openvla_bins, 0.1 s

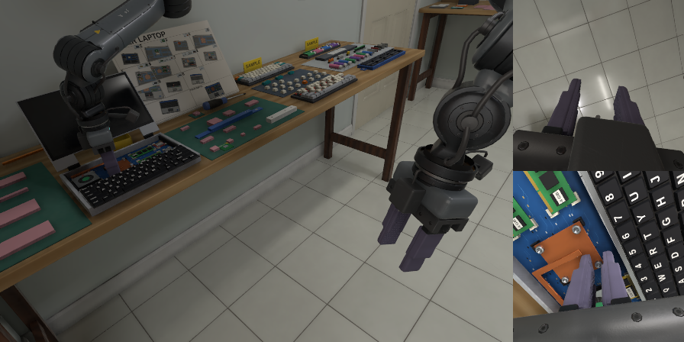R -371 -5 828, 8 83 55, 45 46 -76, 14. L 209 114 466, -17 86 48, -26 -51 82, 43. Base. Camera 446, -8 -83 -55

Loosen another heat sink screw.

128 128 128 128 128 128 0 128 128 128 128 128 128 117 128 128 128
